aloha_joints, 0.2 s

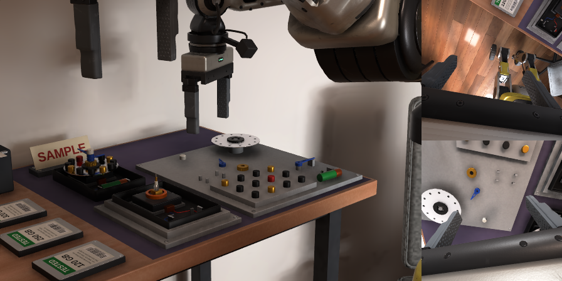R joints 93 33 -98 88 -87 84 -134, 491 -146 955, 0 0 -100, -15 99 0, 108. L joints -8 122 33 125 -51 89 -134, 298 271 1142, 0 0 -100, 0 -100 0, 110. Torso joints 429. Base. Camera -190 824 1266, 55 -79 -28, -82 -57 -1
[-0.133, 2.124, 0.570, 2.189, -0.895, 1.548, -2.333, 1.00, 1.627, 0.577, -1.711, 1.538, -1.518, 1.463, -2.333, 0.98, 0.429, 0.000, 0.000, 0.000]

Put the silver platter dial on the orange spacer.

[-0.133, 2.125, 0.571, 2.189, -0.895, 1.548, -2.332, 1.00, 1.603, 0.676, -1.718, 1.517, -1.536, 1.446, -2.461, 0.98, 0.429, 0.000, 0.000, 0.000]
